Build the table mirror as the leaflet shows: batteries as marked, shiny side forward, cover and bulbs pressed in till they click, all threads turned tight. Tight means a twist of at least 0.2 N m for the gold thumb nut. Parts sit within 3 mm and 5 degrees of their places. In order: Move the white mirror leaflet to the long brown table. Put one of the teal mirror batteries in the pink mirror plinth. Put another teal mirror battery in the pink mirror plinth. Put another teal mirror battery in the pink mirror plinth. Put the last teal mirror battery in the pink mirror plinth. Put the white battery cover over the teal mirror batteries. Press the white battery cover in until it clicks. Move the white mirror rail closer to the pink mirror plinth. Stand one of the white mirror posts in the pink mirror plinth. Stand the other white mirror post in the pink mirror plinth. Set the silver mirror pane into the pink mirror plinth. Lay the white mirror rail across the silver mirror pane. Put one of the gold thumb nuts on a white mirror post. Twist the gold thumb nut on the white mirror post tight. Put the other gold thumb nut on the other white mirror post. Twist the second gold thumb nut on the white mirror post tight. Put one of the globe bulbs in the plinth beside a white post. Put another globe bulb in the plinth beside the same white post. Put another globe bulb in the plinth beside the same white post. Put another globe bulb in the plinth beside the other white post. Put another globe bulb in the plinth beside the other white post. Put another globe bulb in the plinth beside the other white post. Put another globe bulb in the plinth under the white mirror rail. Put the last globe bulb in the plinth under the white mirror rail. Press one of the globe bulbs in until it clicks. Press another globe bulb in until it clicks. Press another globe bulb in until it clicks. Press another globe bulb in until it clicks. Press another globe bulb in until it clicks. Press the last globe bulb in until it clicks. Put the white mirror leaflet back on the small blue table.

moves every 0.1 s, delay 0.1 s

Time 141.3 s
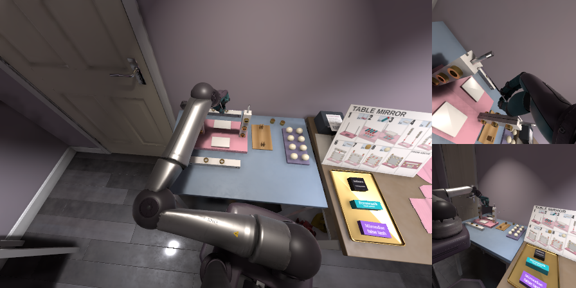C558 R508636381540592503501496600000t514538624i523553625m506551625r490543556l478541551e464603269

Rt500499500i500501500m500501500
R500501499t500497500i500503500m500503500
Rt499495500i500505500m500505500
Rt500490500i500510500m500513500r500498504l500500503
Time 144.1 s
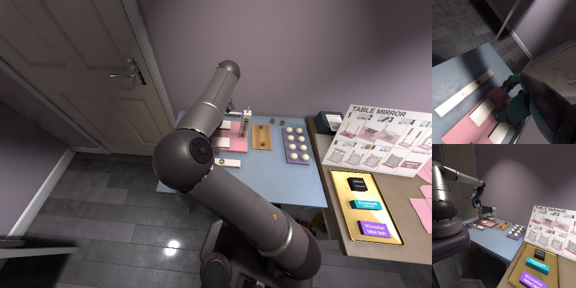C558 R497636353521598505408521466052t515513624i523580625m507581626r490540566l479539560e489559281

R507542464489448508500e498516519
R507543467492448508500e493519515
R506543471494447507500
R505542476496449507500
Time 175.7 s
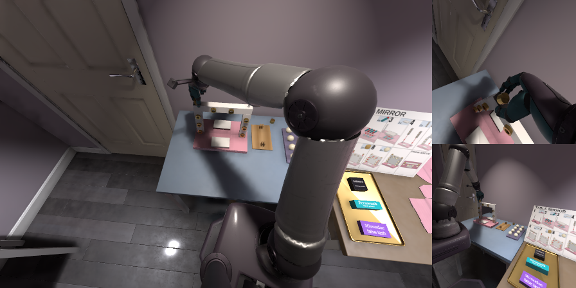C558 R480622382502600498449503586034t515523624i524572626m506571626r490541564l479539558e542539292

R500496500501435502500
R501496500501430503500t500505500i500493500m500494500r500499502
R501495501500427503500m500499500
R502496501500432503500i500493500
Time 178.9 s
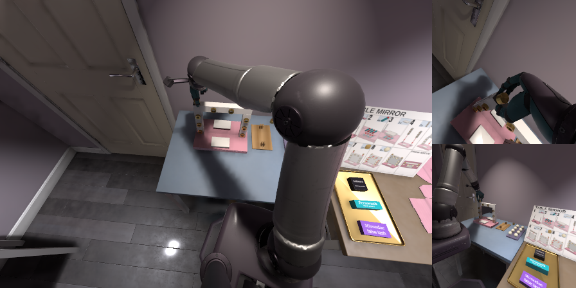C558 R480622382502600498461503592028t516525623i525569626m506569624r490541557l478541552e537538289

R500497500501438502500m501501501r500499504l500499503
R500496500501434503500l500500503
R500494500501430503500t499504501i499494500m501496501r500500507l501499506
R500494500500427504500t499505500m501500500l501499505
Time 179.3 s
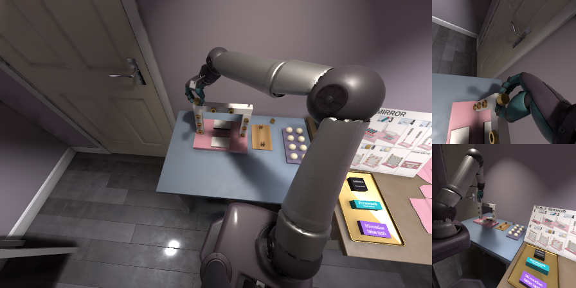C558 R479622382503600499410503543031t515524624i524570626m506570625r490540562l478540556e557550305

R502496500500444503500t500505500i500494500m500501500
R502498500500486503500i500494500r500500501
R501499499501530501500t500501500i500494500
R501498497501559500500t500504499i500498499m500498499
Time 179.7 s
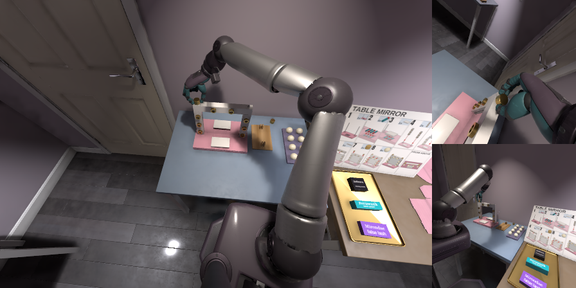C558 R480621382501600499400501506025t515527625i524564626m507571625r490540566l479539560e559561314

R501499497501568500500t501510497i499496498m500495498r500500498l500500498
R501500499501566501500t501516496i499495498m500492498r500500497
R501499500502563501500t502515496i499494498l501500497
R502498501502560501500t501509498i499495499m500496500r500500497
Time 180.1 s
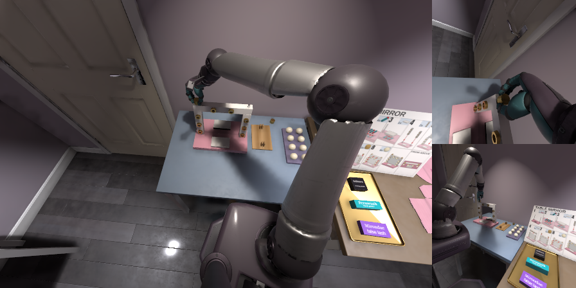C558 R479622382501600498436502577018t515531624i524562625m507567624r490540564l479539558e547541295

R502497500501559500500t501509497m499496499r500500497l501501497
R502497500501560500500t501511497i499494498m499495498
R502497500501564499500t501510497r500500497l500500498
R503497500502568499500t501511497i498493498m500494498l500500498e443516496
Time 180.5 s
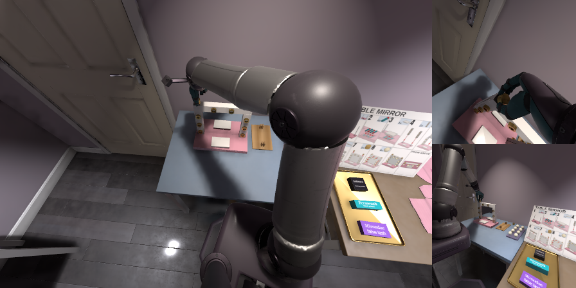C558 R479622382500600498499502600018t516532624i524563625m506567625r490540561l479540555e527538285

R503497500502571499500i498492498r500501497l500500498
R503497499502559499500t500508498i499495499m500496499r500500499
R503498499501519499500t499502500i500498500m500499500r500500501l500500501
R503498498500475499500t499499500i500502500m500502500
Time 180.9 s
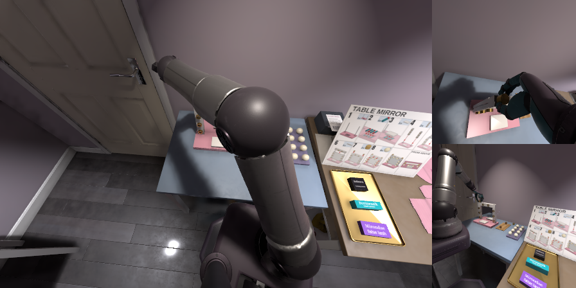C558 R480622383500600500559500581019t517531624i524563626m506567625r490540559l479540553e513545286

R504498497500445500500t499497500i500504500m500504500
R503499497500434500500t499496499i500505499m500506500
R501499498500435501500t499498499m500502500
R499499499500438501500m500499500
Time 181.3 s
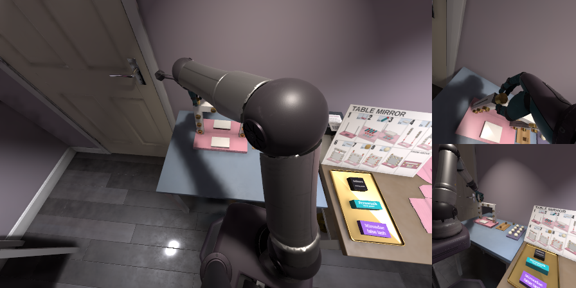C558 R480622382501600498498502600028t516527624i525568625m506572625r490540560l479540554e527538285

R499498499501440501500
R500497500501441502500t500499500i500501500
R501497500501440502500t500498500i500502500r500500502l500500502
R501496500501436503500i500503500
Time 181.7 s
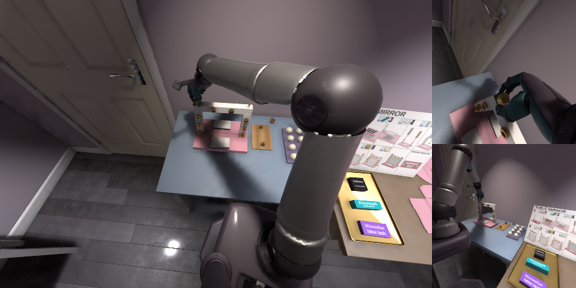C558 R480622382503600498437503577028t516526623i524569625m506570625r490540560l479540555e546541295

R500495500501431503500t499502501i499497501m500496501r500500506l500499505
R500494500500428504500i499497501m500501501
R501495499500430503500i499496501m501500500
R500496497499449503500t500504500i500494500
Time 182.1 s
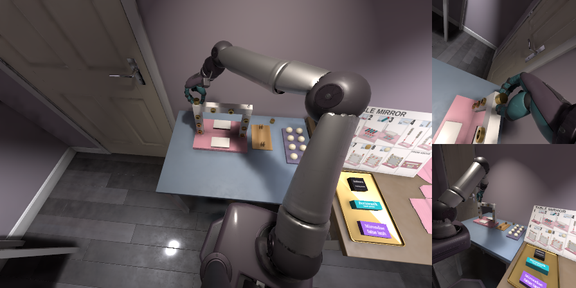C558 R480622383502600500401502510026t515527624i524567626m505569625r490540566l478539559e558558312

Rt500504500i500498500
Rt500501500i500497499m500499500
R502498499500497501500t501507498i500497499m500495499r500500499l501500499
R501499499t501513496i499494498m500493498r500500497l501500497
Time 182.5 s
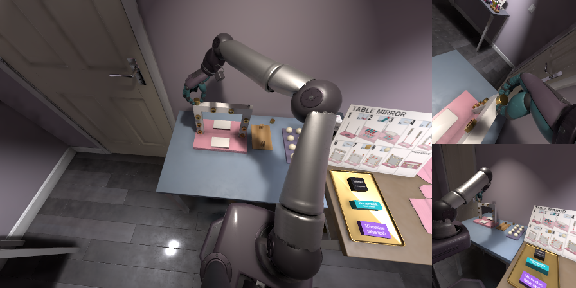C558 R480621382500600500401500486023t515528625i524564625m506569625r490540566l479539559e557564318

Rt502516495i499492497m500493497
Rt501509497i499495498m500497499r500500497
R500498499500513500500t501511497i499494498m500497499r500500497l501501497
R499497499500535500500t501513496i499493498m500497499
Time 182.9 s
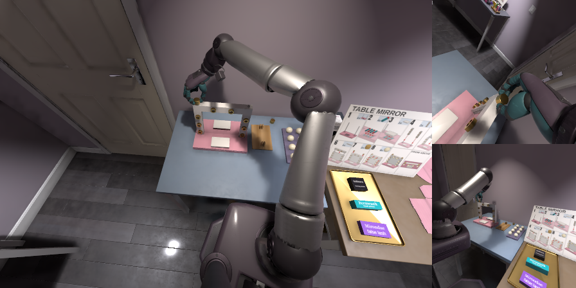C558 R480622382500600500401500488020t515529624i524563625m506565624r491540562l479539556e558564318

R500497498500556500500t501514496r500500497
R500498498501567500500t501515496i499492498m500496499r499500497l500500498
R500499498501569500500t502515496l500500498
R500499499501566500500r500501497l500500498
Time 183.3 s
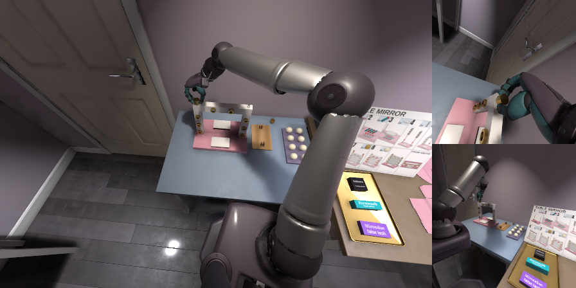C558 R479622382501600499415502552019t513530624i524562625m506565624r490540559l479540553e555547302

R501498499501562500500
R501498499501560500500t505515496l500501499
R501498499501559500500
R501498499502561500500r499501499e441499476
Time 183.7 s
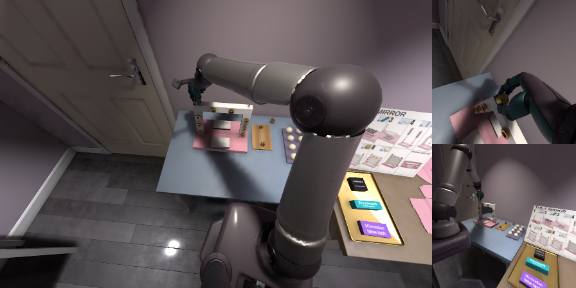C558 R480622383500600498469502595019t514530624i524563625m506565624r491541557l479541552e535538288

R501498499502564499500
R501498499501568498500t504514496m499495498r499502499l500501499
R501498499501571498500
R501498499501552498500t501508498i499495499m500497499r500501500
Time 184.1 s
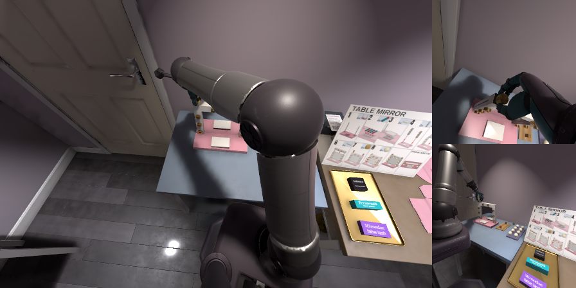C558 R480621383498600499541502591019t515530624i525563625m506565624r490542556l478542551e517542285

R501498498501509498500t499501500i500499500m501500500r500499500l500499501
R501498498501467499500t500498500i500502500m501503500
R502498498500442499500t500496500i500504500m500504500r500499500
R501499497500434499500t500496499i500505499m500505500
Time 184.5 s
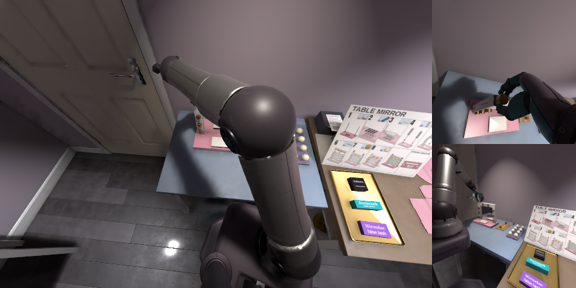C558 R480621383499600499531501595024t515527624i525566625m507567624r490541556l478541552e520541284

R500499498500436500500i500504500m500502501
R500499498501439500500t500498500i500502500
R501499499501441501500i500502500r500500503l501499502
R501498500501441501500t500499501i499502500m500501500r500499503l501499505
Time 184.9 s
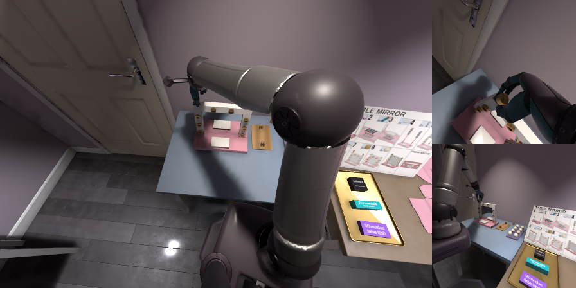C558 R480622382501600498462502592030t515524624i525569625m507570625r490541557l478540552e537538288

R501498500501440501500t500499500r500499507l501499505
R501496500500435502500t500499500
R501496500500431502500t500505500i500496500m500496500r500500506l500500504
R501496500500427503500t500504500
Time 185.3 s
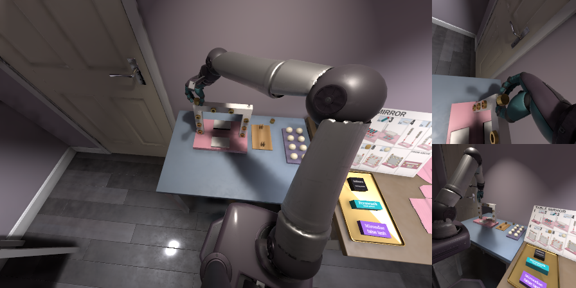C558 R479622382503600500411503545031t515524624i524570625m507570625r490540564l479539558e555548304

R502497500500440503500t500504500i500495500m500496500
R502498500500481502500t500499500i500496500m500496500
R502499499499525501500i500496500m500496500
R501499497499556500500i500495500m500496500
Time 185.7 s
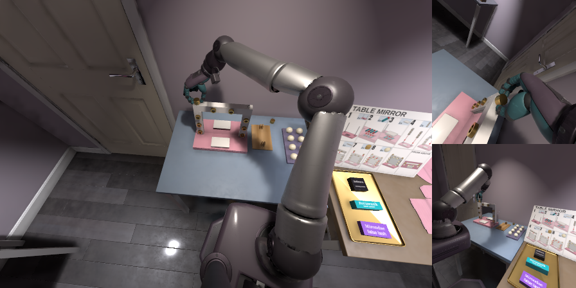C558 R479621382501600500401501512024t515526624i524565625m507564625r490540566l478539560e559557311

R501500497500567500500i500495500m500495500
R502500498501567500500t500502500i499500500m500499500
R503500499501563500500t501508498i499498499m499496498r500500498l501500499
R503498499501561501500t501514497i499496498m499493497r500500497l501500497
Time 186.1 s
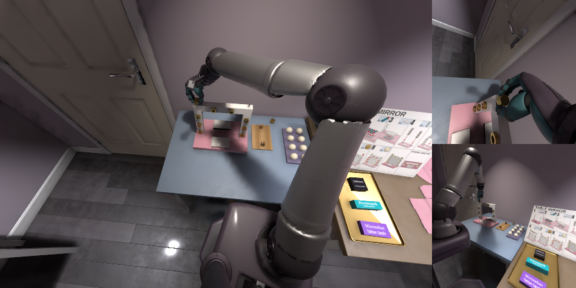C558 R479622382501600498435502576021t515527624i524562625m507566626r490540566l479539560e547541295

R503497499502559500500t501515496i499494498m499491496
R502497499502560500500i499493498m500489496r500500497l501500497
R502497499502564499500i499492498r500500497l500500498e441506483
R502497499501568499500t500511497l500500498
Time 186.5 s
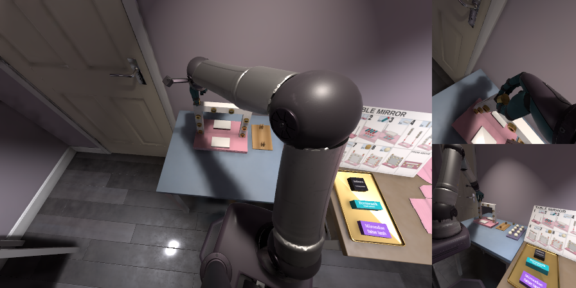C558 R480622382499600498497502600018t516531623i524562625m507566626r490540562l479540556e527538284

R502497499501571498500r500500497l500500498
R502497498501562498500t500508498i499495498m499492497r500500498
R502497498501523498500t499503499i499499499m500498499r500500501l500500501
R502497497501479498500t500499500i500502500m500502500
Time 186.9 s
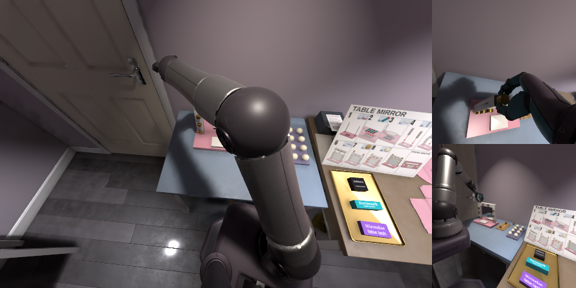C558 R480622383499600500559501581019t516530624i524562625m507566626r490540560l479540554e513545286

R503497497500447499500t500497500i500504500m500504500
R503498497500435499500t499495500i500507500m500506500
R501499498500434500500t498494500i499507500r500500502l500500502
R499499499501438500500t498496500i499506500m500502499
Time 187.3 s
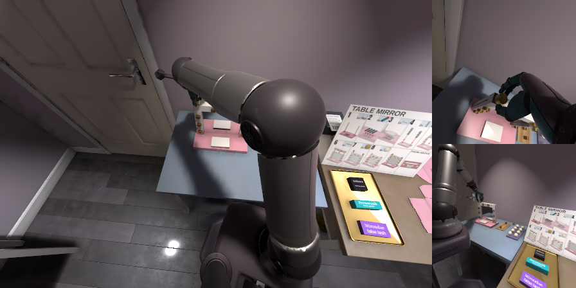C558 R480622382500600498500502600030t516525624i524569625m507571626r490540562l478540556e526538285

R499499499501440501500i500502500m499500499r500500503l501499502
R500498499501441501500l500500502
R501498500501440501500i500499500r500500502
R501497500501437502500l500500501
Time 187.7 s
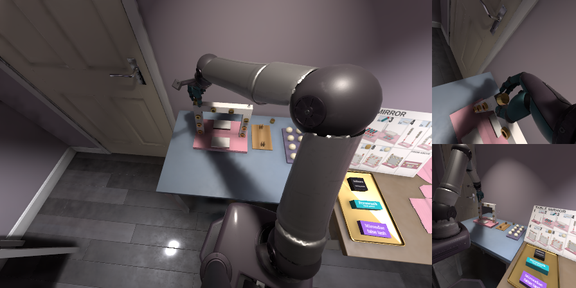C558 R480622382502600498438502578033t515523624i524572625m506571625r490540565l478539559e545541294

R501496500501432502500t500504500i500496500m500496500r500500501
R501496500500428503500i500495500
R502496501500428503500m500496500
R503498501499446502500t500503500i500495500m500495500
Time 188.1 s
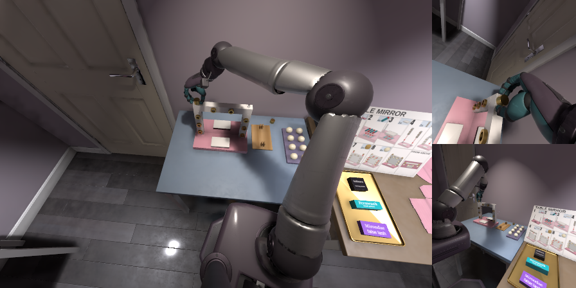C558 R479621382502600500401502512026t515526624i524567625m506567625r490540566l479539559e558557312

R502499500500469502500t500498500i500495500
Ri500495500m500495500
Ri500499500m500495500
Rt500503500i499498500m500499500
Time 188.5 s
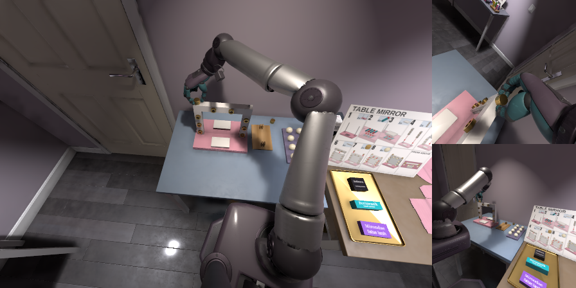C558 R480621383500600501401500485024t515524624i524563626m506563626r490540566l479539559e557564318

Rt501510498i499496498m500497498r500501498l500500499
Rt501515497i499493498m500495497r500500497l501500497
R502499498500501500500t501512497
R501499498500517500500t501512497i499493498m500494497r500500497l501501497
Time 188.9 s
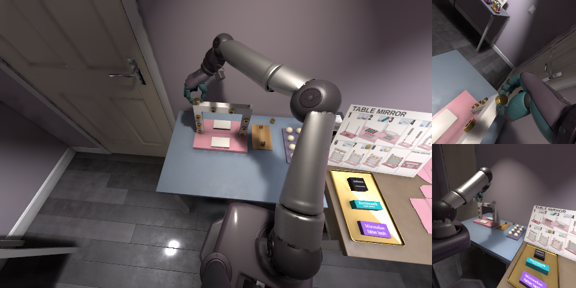C558 R480621383500600500401500485019t515529624i524563625m506563625r490540563l479539557e557564318

R500499498500539499500i499492498m500493498r500500497l501501498
R501499498500559499500t501512497l500500498
R501500497500569500500t502513497m500493498r500500497l500500498
R501501498501569500500l500500498
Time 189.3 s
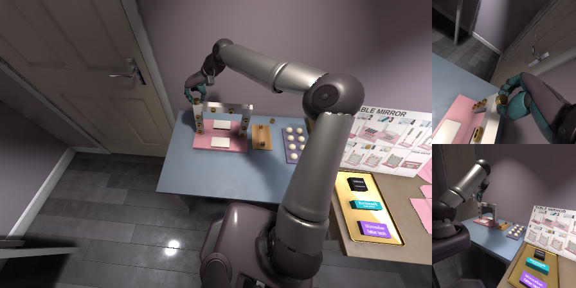C558 R479621383502600499408502538019t514528624i524562625m506563625r491540560l479540554e557550306

R501501498501565501500m499492497r500501497l500501498
R501500497501561500500
R501500497501560500500
R501500497501560500500t504513497r499501499l500501499
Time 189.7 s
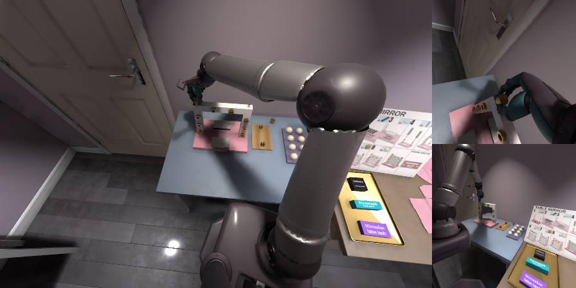C558 R480622383500600498456502590018t514529624i524562625m506563625r491541557l479540552e539539290

R501499497501562500500
R501499498501565499500e441511488
R500499498501569499500i498491497r500501499l500501499
R500500498501571498500t502512497m500493497
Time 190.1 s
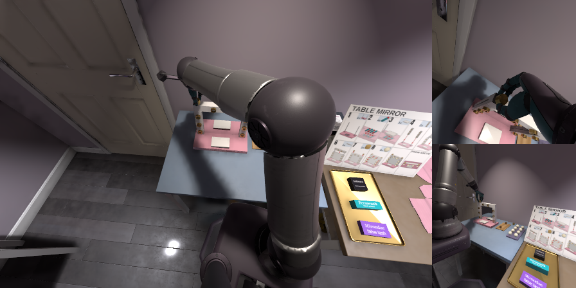C558 R480621383499600498526502596018t516529624i524563626m506563625r490542557l478542551e520540284

R499499498502544498500t501506499i499496499m500497499
R499500497501500498500t500501500i500501500m500501500r500499501l500499501
R500500497500460499500t500498500i500503500m500503500
R501500497500439500500t500496500i500505500m500505500
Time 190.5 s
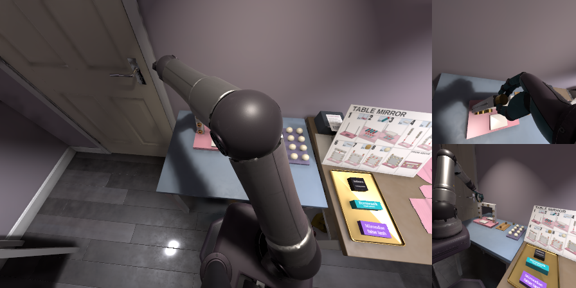C558 R480622383500600499545501589021t516528624i524565626m506564625r490541557l478541552e515543285

R501500498500434500500t500494500i500508500m500507500r500499502l501499502
R500499498501436501500i500507500l501499504
R500498499501440501500t500498500i500504500r500500504
R501497499501442501500i499500500m501501500r500500504
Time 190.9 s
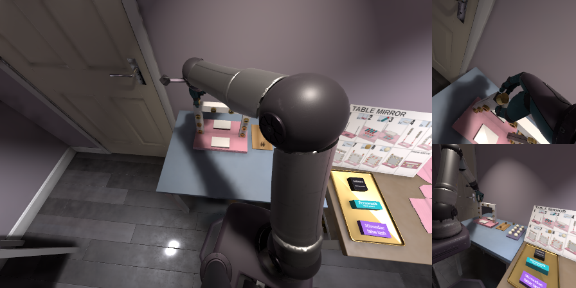C558 R480622382501600498474502597034t515522624i524572626m506571625r490540560l479540555e533538286

R501497500501442501500l500500502
R501497500501439501500r500500502e565528547
R501496500500434502500i500499500r500500502l500500502
R501495500500430503500t500505500i500494500m500495500r500500504l501499503
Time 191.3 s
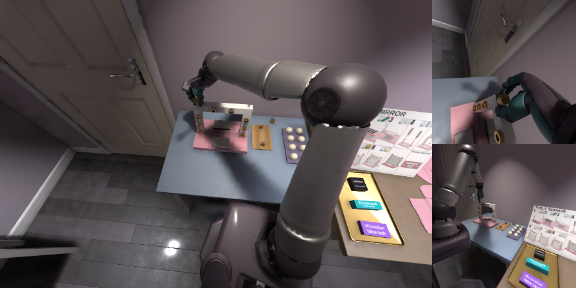C558 R480622382503600500419503558034t515523624i523571626m506572625r490540563l478540557e552545300

R501496500499427503500m500499500r500500503
R502497500500448503500t500505500i500494500m500501500
R502499500500491502500t500499500i500494500
R502499498500534501500i500494500
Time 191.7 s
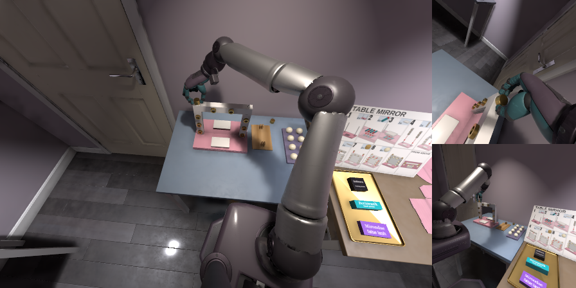C558 R479622382500600500400500502026t516526625i524564626m506571625r490540566l479539560e559560314

R501499497500560500500i500496500
R502500497500568500500t500506499i500498499m500497499
R502501499500567500500t500512498i499496498m500494499r500500497l500500498
R502499500501563501500t501517496i499493497m500492498l500500497
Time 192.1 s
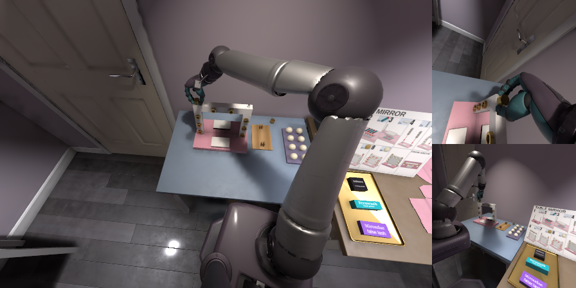C558 R479622382501600498425502566021t515529624i524561625m506569625r490540565l479539559e550544298

R503498500501560500500t501511497i499495498m500495499r500500497
R503498501502558500500t501508498i499495499r500500497l501500497
R503497501502559500500t501508498i498494499m499496499r500500497
R503497500502563499500t501509497i498493498m499495498r500500497l501501498
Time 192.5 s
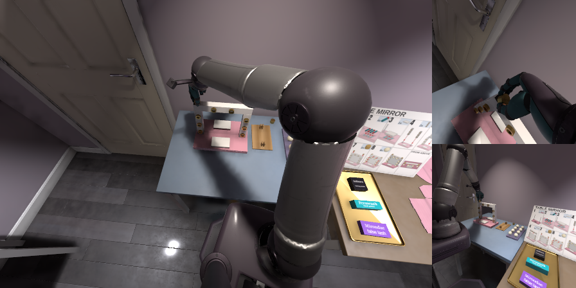C558 R479622382500600498482502598018t515531624i524561625m506568625r490540561l479539556e531538286

R503498500501567499500t501511497i498492497m499494498r500500497l500500498
R504498500501571498500t501512497i498491497m500494498l500500498
R504497499501559498500t500508498i499494498m500496499l500500499
R504497498501518498500t500502499i500499500m500499500r500500501l500500501
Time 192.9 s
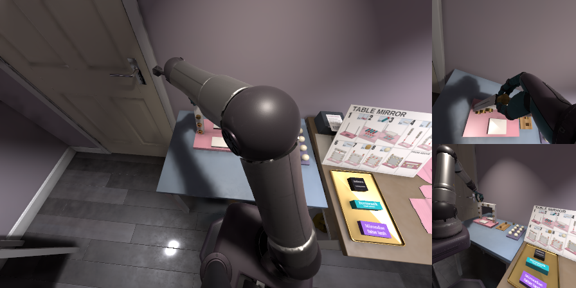C558 R480622383499600499554501584018t517531624i524561625m506567625r491540559l479539553e512544285

R504498497500475499500t499499499i500502500m500503500
R504498497500445500500t499497500i500504500m500505500
R503499497500435500500t498496500i500508500m500507500r500500501l501500501
R500500498500435500500t498495500i499508499m500502500r500500503l500500502
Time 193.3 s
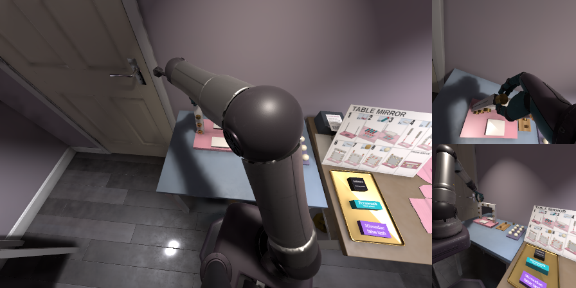C558 R480622383500600499526501597025t516528624i525565626m506570625r491540560l479539555e517541284

R499500498500438500500t499495500i499507499r500501503l500499502
R499499499501440501500t499497501i499502500r499501503l500499502
R500497500501441502500m500499501r499500503l500500502e567512536
R501497500501440502500i500498501l500500503
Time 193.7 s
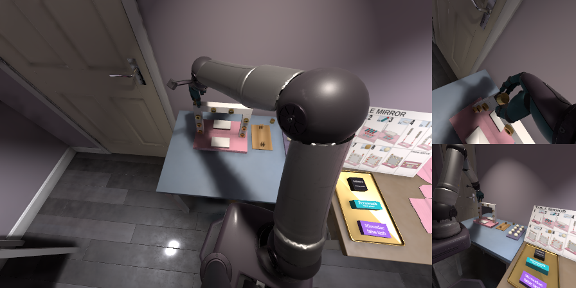C558 R480623382502600499458502591034t515523624i524572625m506571625r490541563l479539557e534538287

R501496500500436502500i500498500r500500502l500500502
R501495500500431503500t500507500i500494500m500495500
R501494500500428503500t500502500i500494500m500499500
R501495500500430503500t494503499i500495500
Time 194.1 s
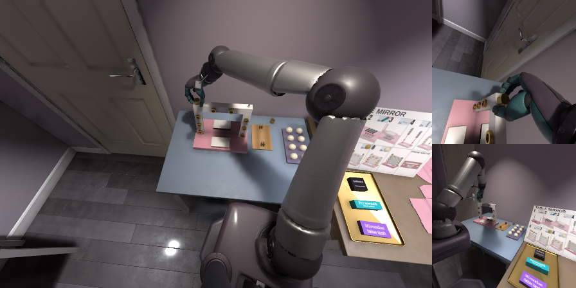C558 R480623383503600500405503531031t528523625i524567626m503571626r490540566l478539559e557552308

R500496498500448503500i500494500
R503497501500471502500i500494500
Ri500494500
Ri500494500
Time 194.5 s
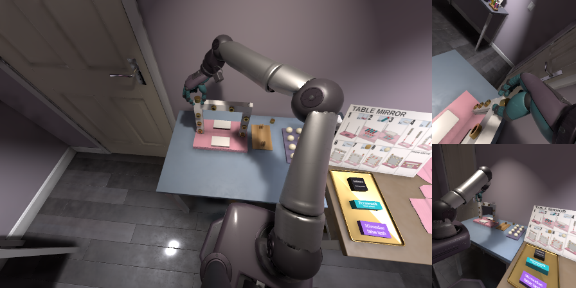C558 R480622382501600500401501486025t523525624i524560626m506570626r490540566l478539559e557564318

Ri500494500
R501499501i500494500
Rt499504499i499495498m500497499
R502499500500502501500t500510498i498493497m500494498r500500498l501501498
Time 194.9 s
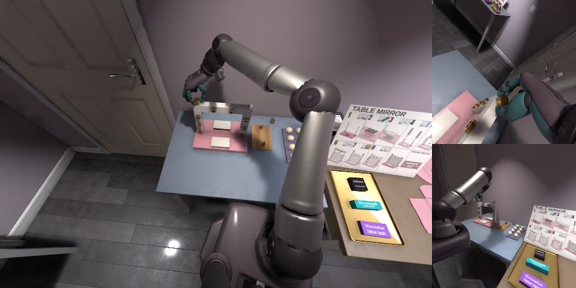C558 R480622382501600500401501485024t515525624i525559627m506569625r490540566l478539559e557564318

R502498500500519500500t501516496i497491495m500492497r500500497
R501497500500542500500i497490496l501501497
R501497500501561500500i497488496m500496499r500500497
R501498500501570500500r500500497l500500498
